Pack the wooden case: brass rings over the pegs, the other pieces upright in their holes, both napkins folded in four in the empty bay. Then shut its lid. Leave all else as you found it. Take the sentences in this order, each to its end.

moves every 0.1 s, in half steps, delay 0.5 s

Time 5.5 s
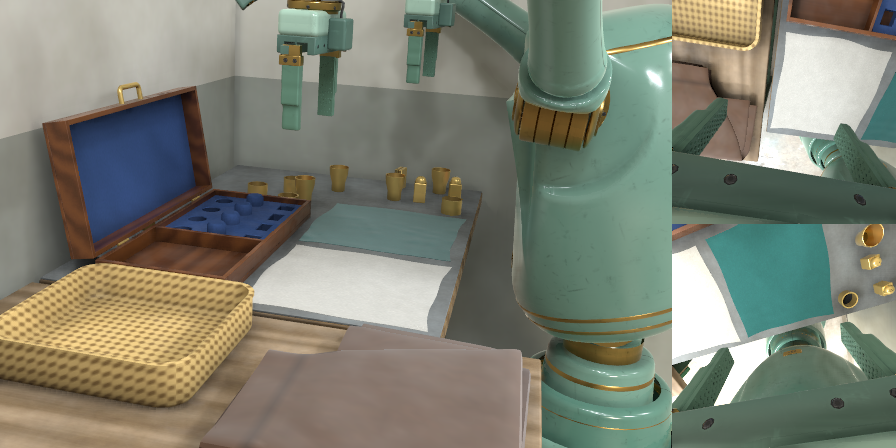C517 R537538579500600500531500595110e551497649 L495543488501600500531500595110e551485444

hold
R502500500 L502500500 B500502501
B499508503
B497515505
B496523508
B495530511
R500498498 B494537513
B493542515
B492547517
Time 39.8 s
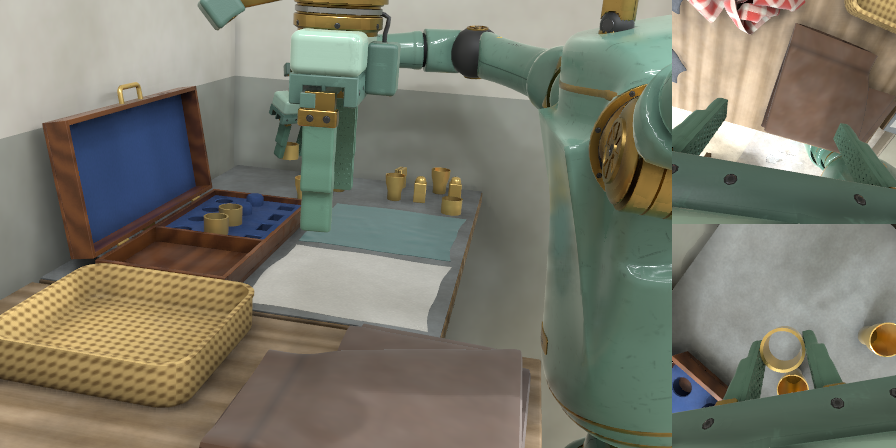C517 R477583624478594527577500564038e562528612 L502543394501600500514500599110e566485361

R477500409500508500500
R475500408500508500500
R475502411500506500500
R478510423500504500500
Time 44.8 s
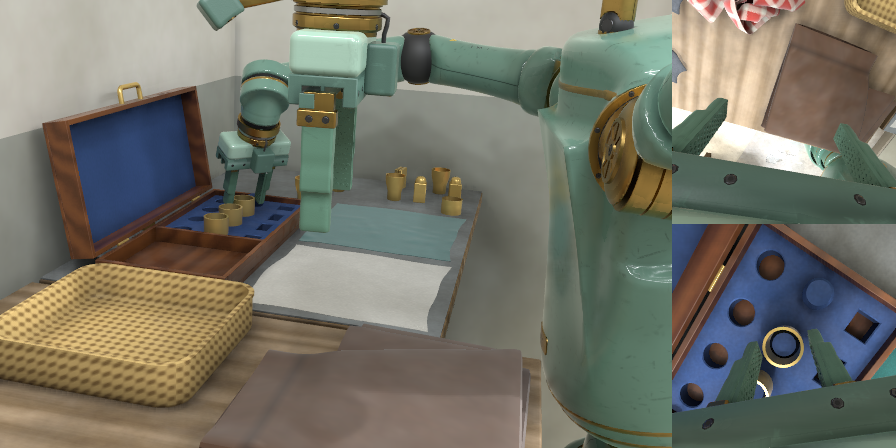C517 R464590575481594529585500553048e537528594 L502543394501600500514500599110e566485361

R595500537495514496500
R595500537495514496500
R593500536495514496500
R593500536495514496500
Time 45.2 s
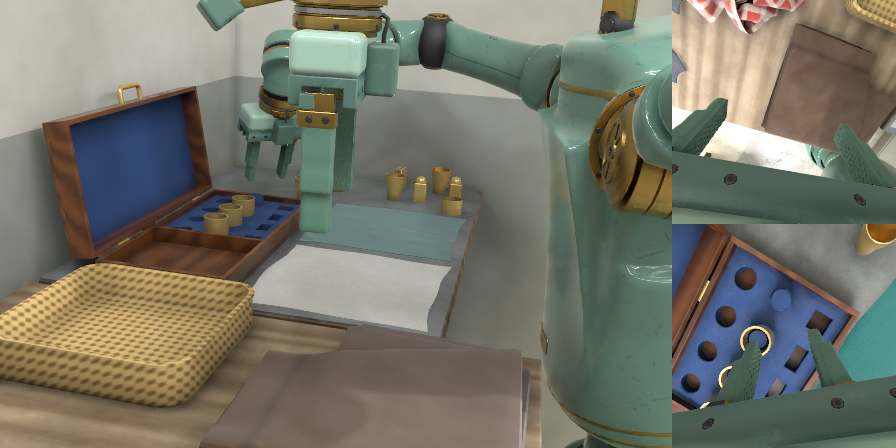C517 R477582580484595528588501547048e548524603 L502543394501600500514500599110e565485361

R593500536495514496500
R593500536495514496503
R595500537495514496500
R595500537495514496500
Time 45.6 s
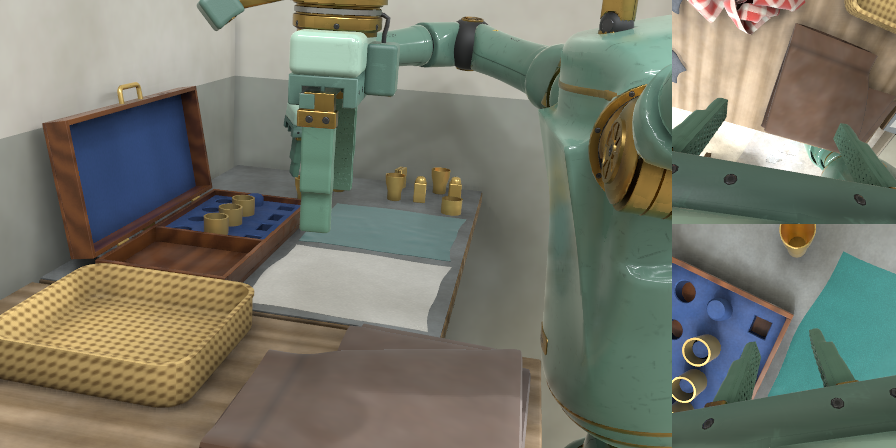C517 R496582588487596526592502539051e564525612 L502543394501600500514500599110e565485361

R596500536495514496500
R596500536495514496500
R595500537495514496500
R592500538495514496500
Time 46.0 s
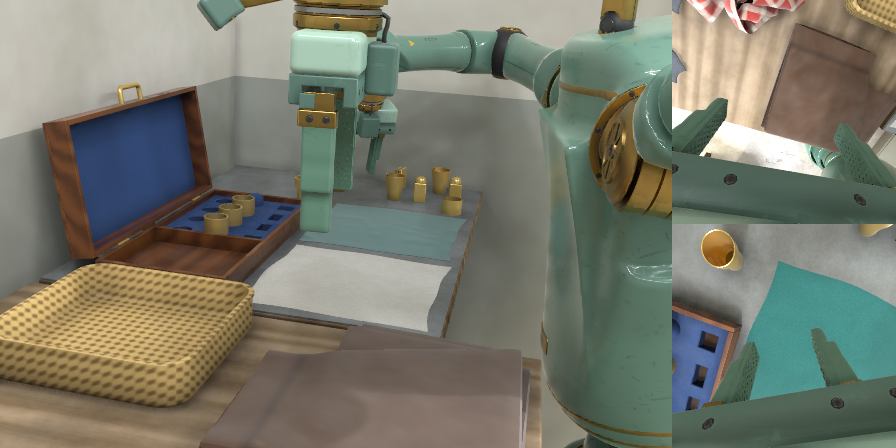C517 R515582595491597523595502530054e584530618 L502543394501600500514500599110e565485361

R593504536495514496500
R592508535495514496500
R580516531
R565522527
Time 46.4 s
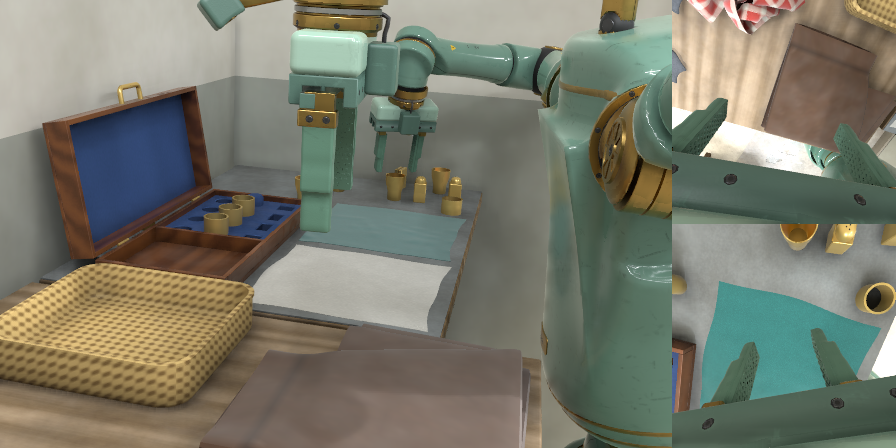C517 R534582603494598520598502521054e605538617 L502543394501600500514500599110e565485361

R550522521
R536516515
R520510507
hold
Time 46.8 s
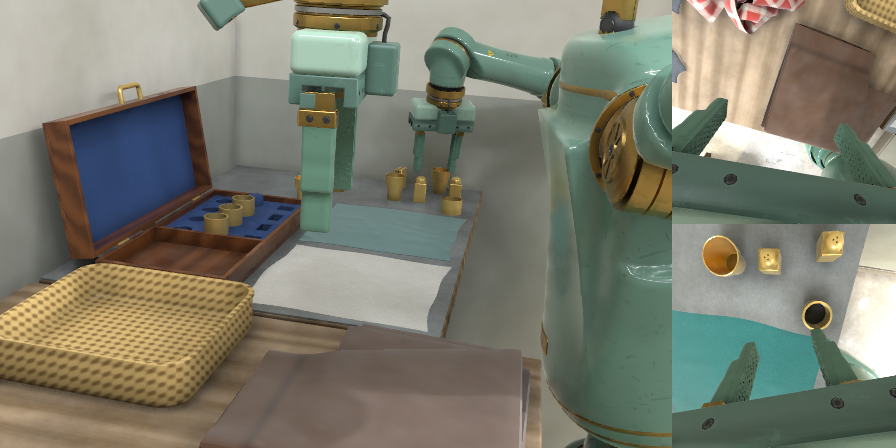C517 R552583610497598517599501512054e624544611 L502543394501600500514500599110e566485361

hold
hold
R498508499
R497522498500500500497
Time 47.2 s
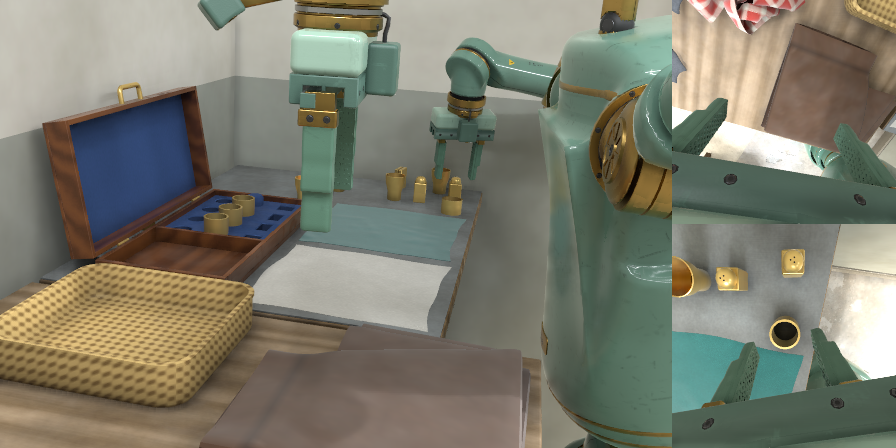C517 R560587613497598517599500512054e633545606 L502543394501600500514500599110e566485361

R496536499
R496546499
R498546499
R501542498
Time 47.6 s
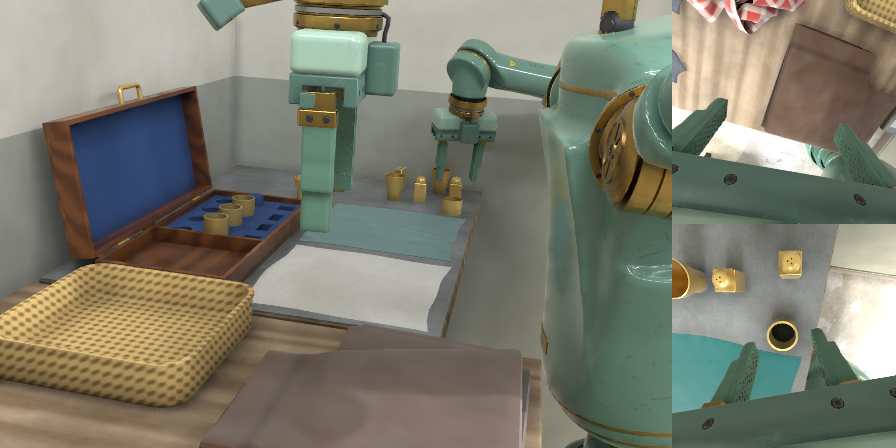C517 R560588613498598517599500512054e633545607 L502543394501600500514500599110e566485361

R501532498
R500522500
R500512500
hold
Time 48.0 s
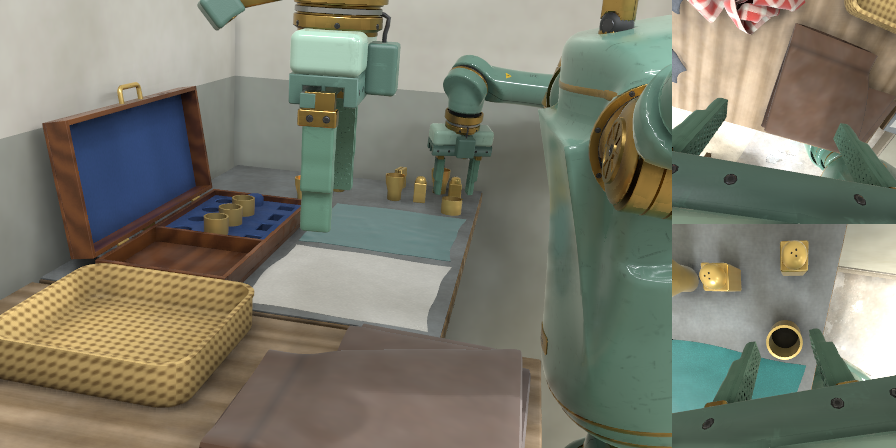C517 R559597613498598518599500512051e632546607 L502543394501600500514500599110e566485361

hold
hold
R500498500500500500495
hold
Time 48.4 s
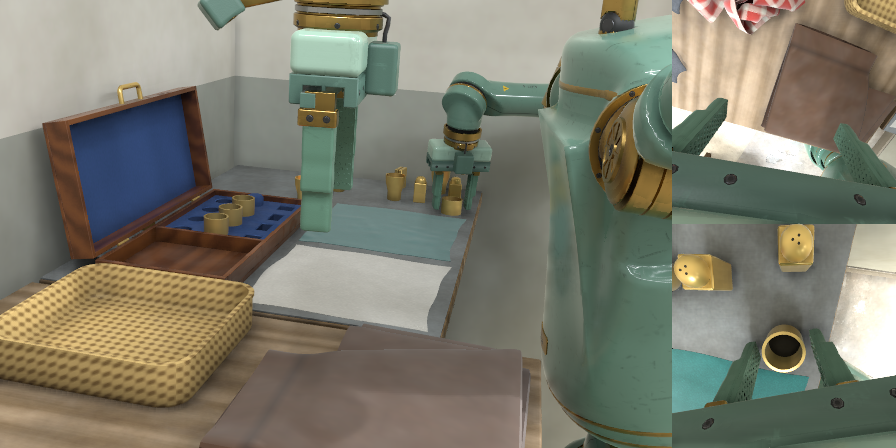C517 R559602613498598517599500512051e633547606 L502543394501600500514500599110e566485361

R502500501500500500495
hold
R501500498500500500495
hold
R500498500500500500495
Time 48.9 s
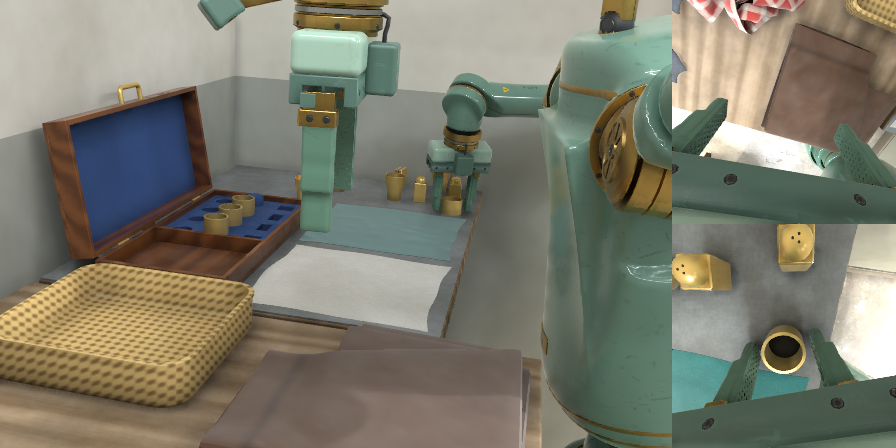C517 R559602613498598517599500512046e633547606 L502543394501600500514500599110e566485361

hold
hold
hold
R501482498
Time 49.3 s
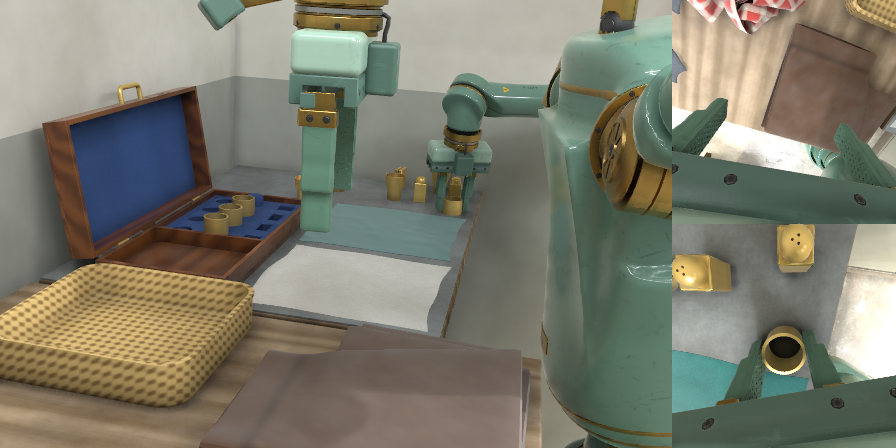C517 R559602613498598517599500512038e633547606 L502543394501600500514500599110e566485361

R500462500
R500440500
R494426498e485486509
R469430491
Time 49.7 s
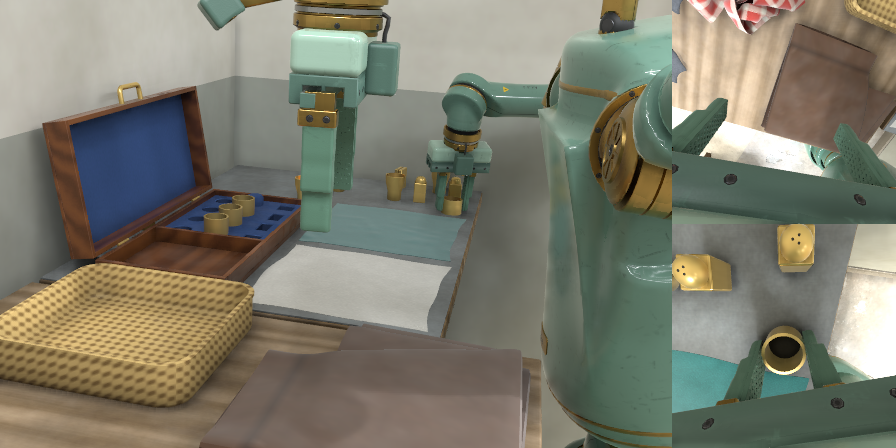C517 R559602613498598517599500512038e633547606 L502543394501600500514500599110e566485361

R443446486
R422472480500502500500
R414490477500502500500
R411498477500502500500
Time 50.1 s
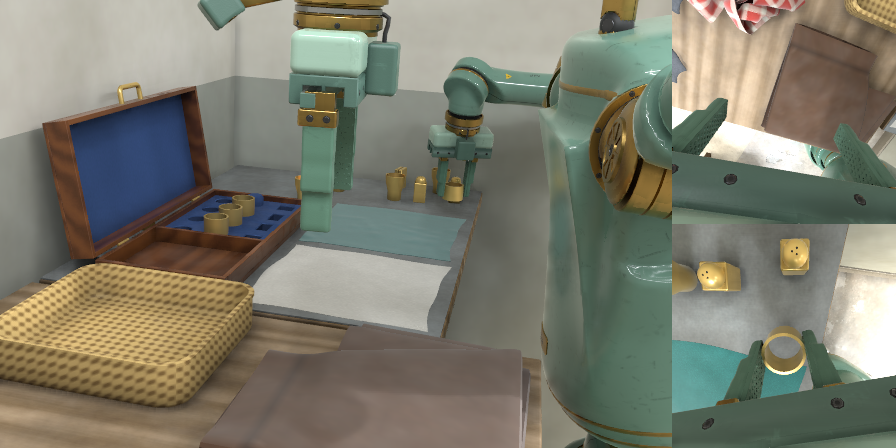C517 R559591612497598517599500512038e632544607 L502543394501600500514500599110e566485361

R411500477
R410500476
R407498477500502503500
R407498477
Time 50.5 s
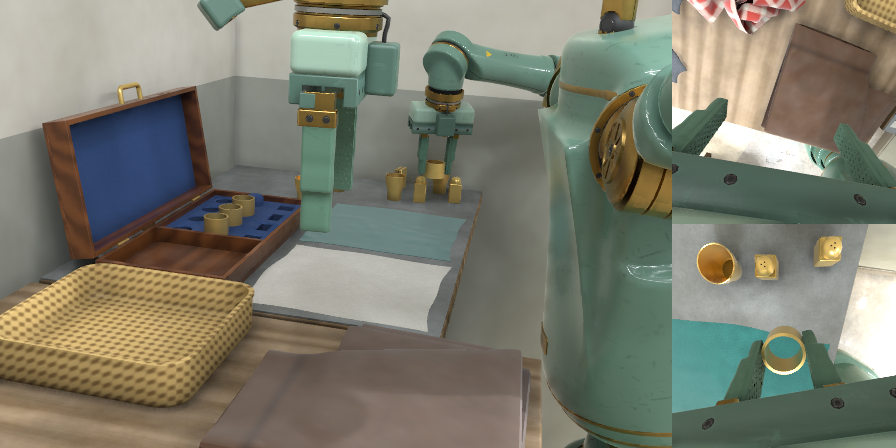C517 R544584609498598517599500511038e615539615 L502543394501600500514500599110e566485361

R409498478e405472495
R411498477500502500500e409476488
R411496477e412482483
R411500477e416488478
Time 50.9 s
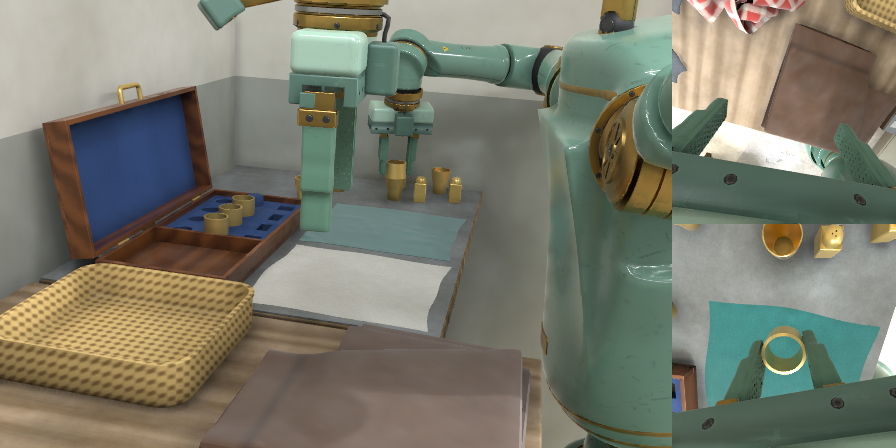C517 R525584604499598517599499510038e595534618 L502543394501600500514500599110e566485361

R411498477500502503500e418486472
R410498479
R411500477
R409500478
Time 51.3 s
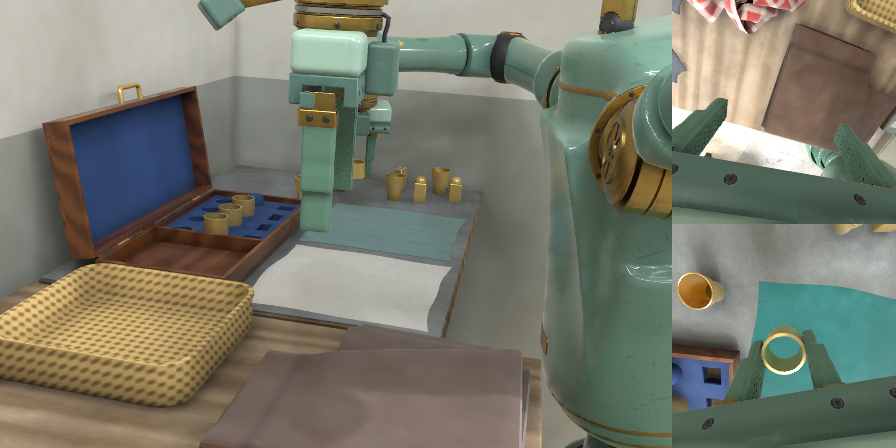C517 R507584599500598517600499509038e575530616 L502543394501600500514500599110e566485361

R410502479500502503500
R422508483
R437514487
R455516490
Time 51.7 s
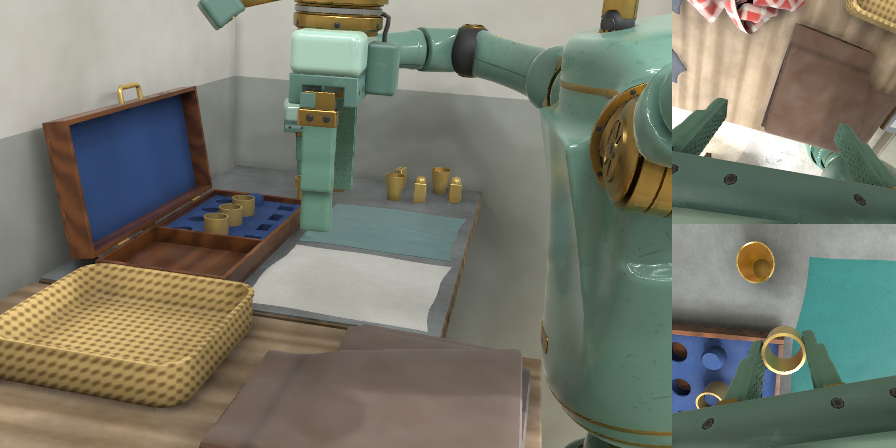C517 R488584594500599517600499508038e557528609 L502543394501600500514500599110e565484361

R466514494
R483508499
hold
hold
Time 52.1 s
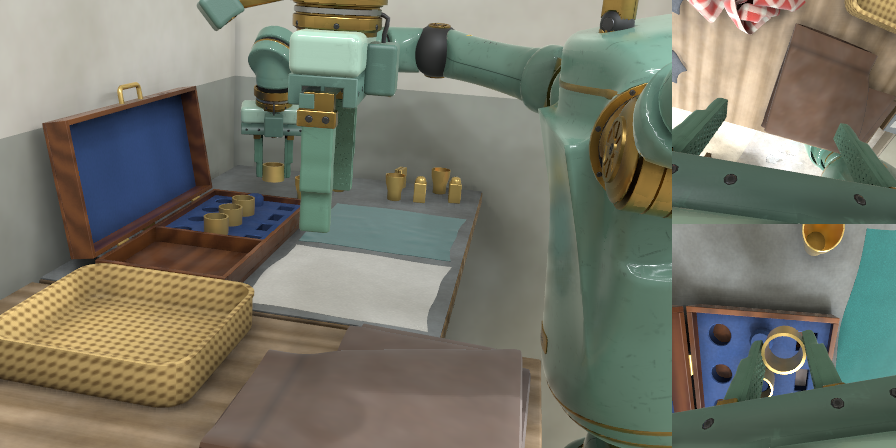C517 R472586590500599517600499507038e542528599 L502543394501600500514500599110e565484361

hold
R500498500
R500502500
R500506500
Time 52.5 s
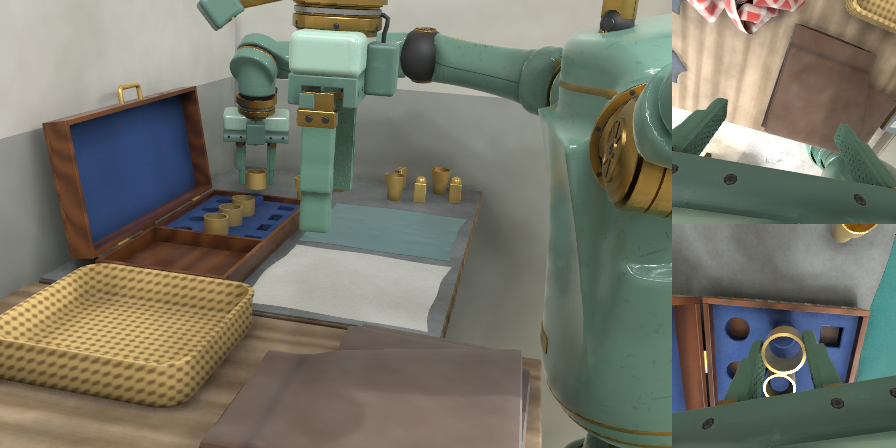C517 R467588589499599517600500507038e539530596 L502543394501600500514500599110e565484361

R500508500
R500508500
R500508500
R500510500
R500510500
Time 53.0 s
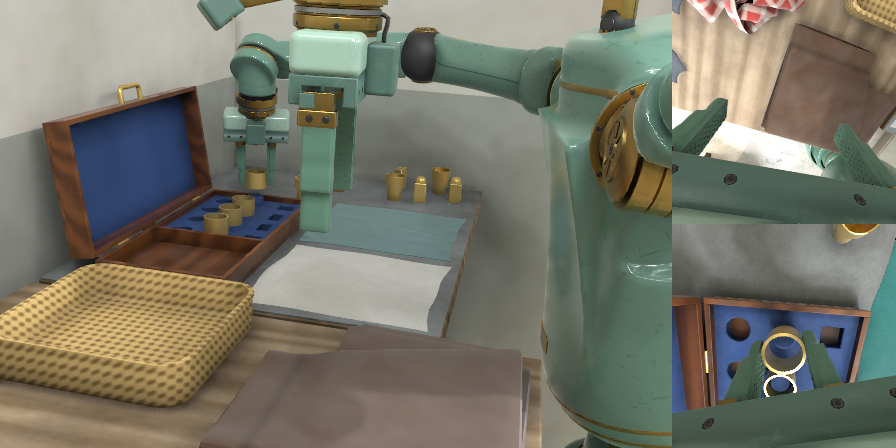C517 R467588589499599517600500507038e539530596 L502543394501600500514500599110e565484361

R500508500
R500508500
R503508500
R503508500
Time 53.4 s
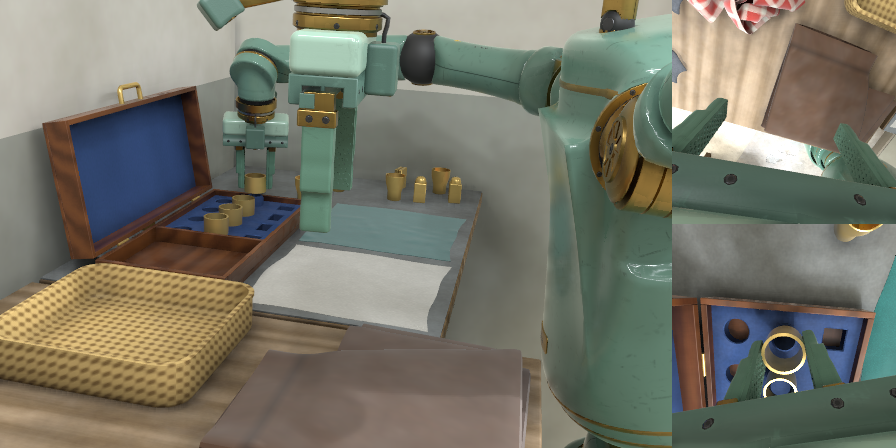C517 R467590589499599517600500507038e538531596 L502543394501600500514500599110e565484361

R502508501
R500510500
R501510498
R501508498
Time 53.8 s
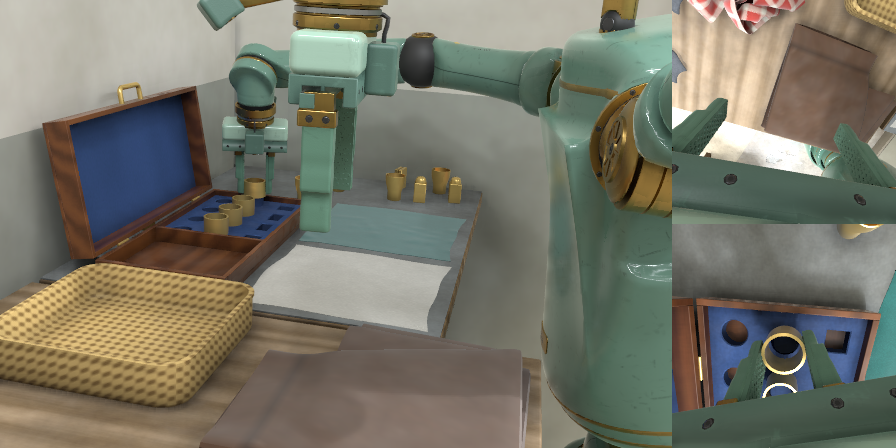C517 R467593589499599517600500507038e538532596 L502543394501600500514500599110e565484361

R502506501
R500504500
hold
hold
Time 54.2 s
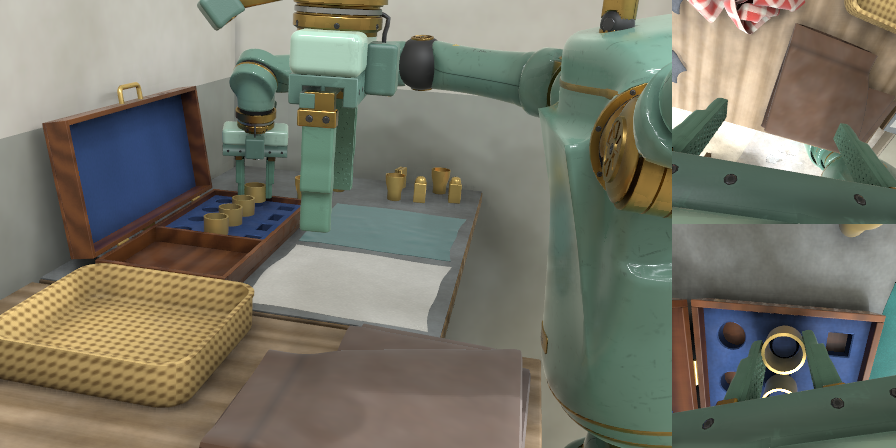C517 R467595589499599517600500507038e538533596 L502543394501600500514500599110e565484361

hold
R503500500500500500510
hold
hold
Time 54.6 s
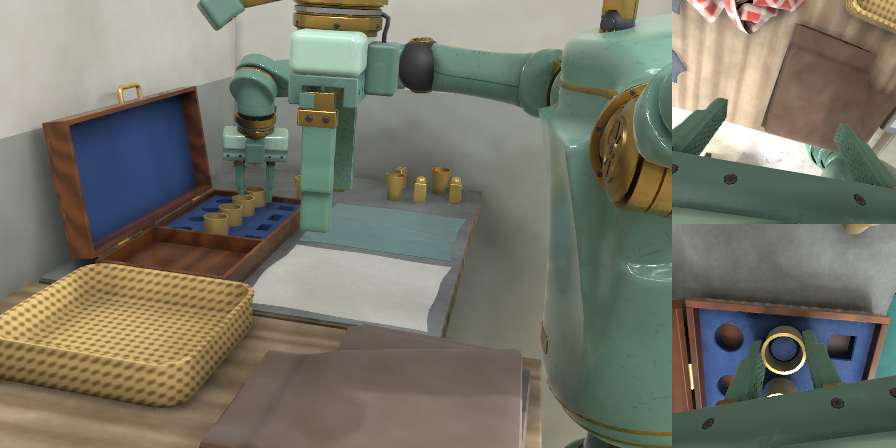C517 R467596589499599517600500507038e538534596 L502543394501600500514500599110e565484361

hold
R500498500
hold
hold
hold
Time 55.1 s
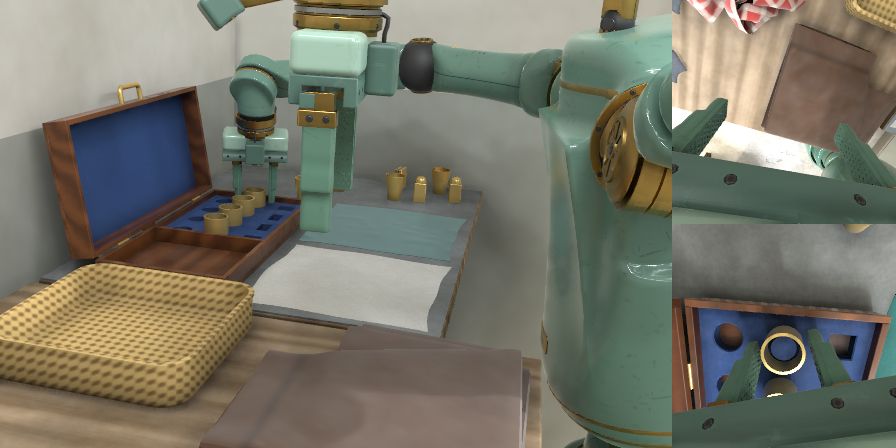C517 R467596589499599517600500507048e538534596 L502543394501600500514500599110e565484361

R502480501
R502460501
R505442506502498501500
R512436514503494500500
R517450523504484501500
R524474531506474502503
R529490538506468502500
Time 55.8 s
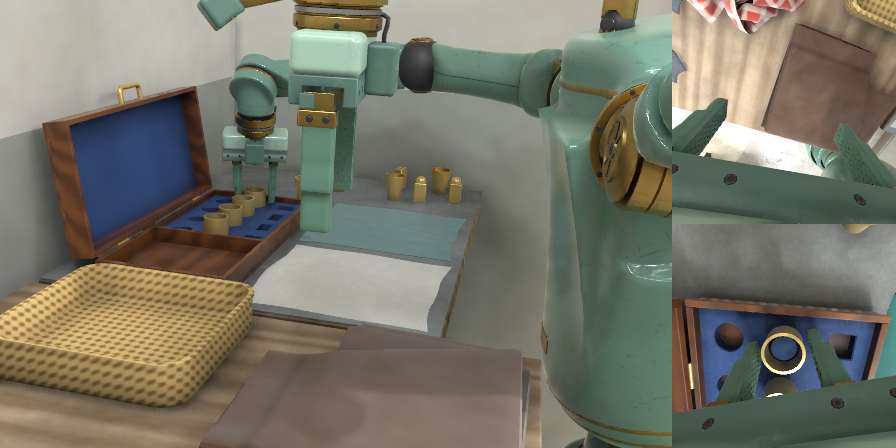C517 R467594590499599517600500507048e538532596 L502543394501600500514500599110e565484361

R531496542506466502500
R533498543508466503500
R533500543508466503500
R533500543506468502500
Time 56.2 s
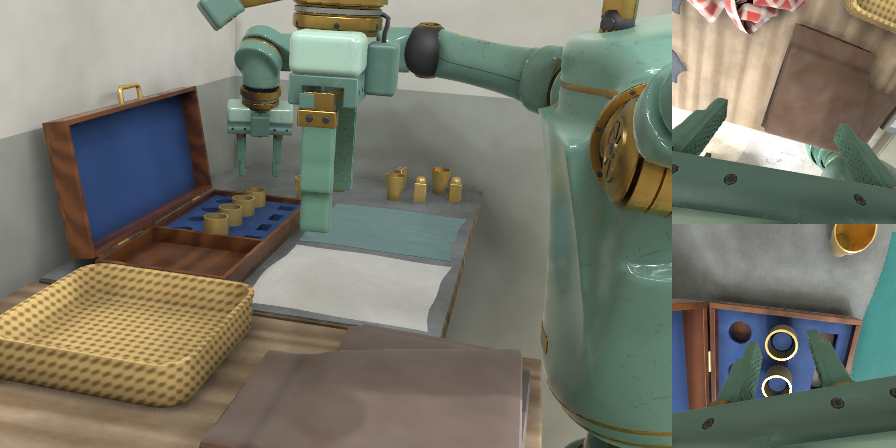C517 R469583593496598519599501515050e543527600 L502543394501600500514500599110e565484361

R533500543506468502504
R534500544508468503500
R533500543506466505500
R531498539505470504500
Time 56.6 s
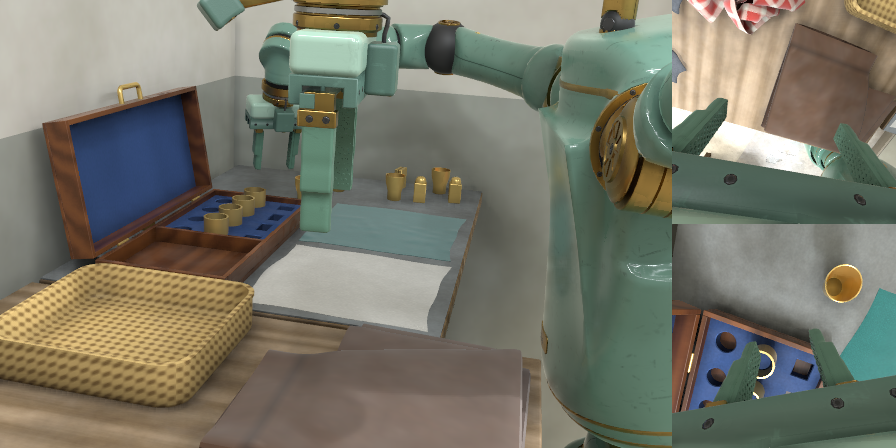C517 R476583602489597523592502538051e554527607 L502543394501600500514500599110e565485361

R526498532506476502500
R519498525504482501500
R512500517503486502500
R508500509
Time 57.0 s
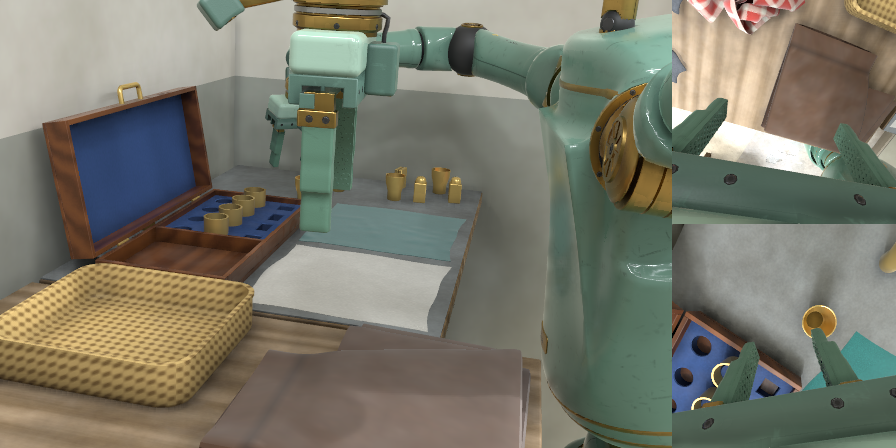C517 R482583611481595524581501559055e565528613 L502543394501600500514500599110e565485361

hold
hold
hold
R498512499
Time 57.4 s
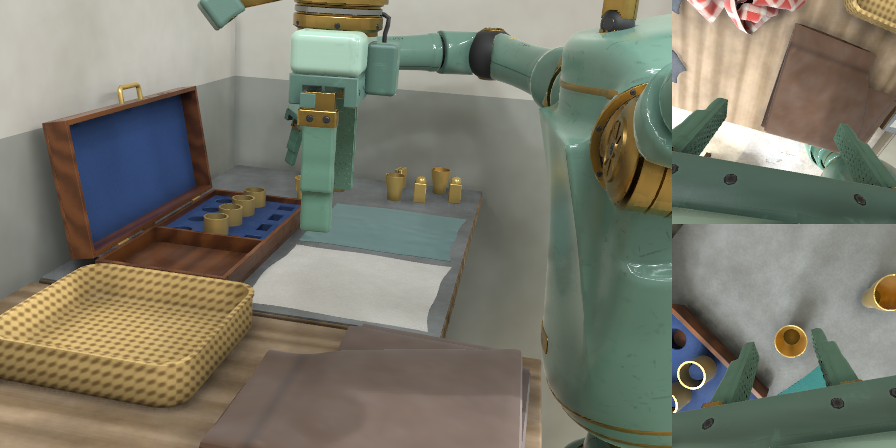C517 R487583617476594523570500572055e573529615 L502543394501600500514500599110e565485361

R498526499500500500497
R500542497
R500548497
R500542500
R500528500500500500500
